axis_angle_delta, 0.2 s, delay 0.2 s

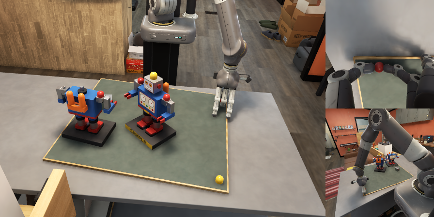R 449 320 18, 2 0 -100, 98 -19 2, 19, tips 0 -24 158, 30 113 166, 0 18 159, -30 113 166. Base. Camera 1499 43 752, -80 -1 -60, -4 100 5

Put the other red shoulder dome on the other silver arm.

position: 0.1 -3.5 4.3; rotation: 0.07 1.00 -0.04 1.1; gripper: 0.4; thumb: 0.0 0.4 -0.2; index: 0.0 -1.3 0.8; middle: 0.0 -0.6 -0.2; ring: 0.0 -1.3 0.8
base: 0.0 0.0 0.0
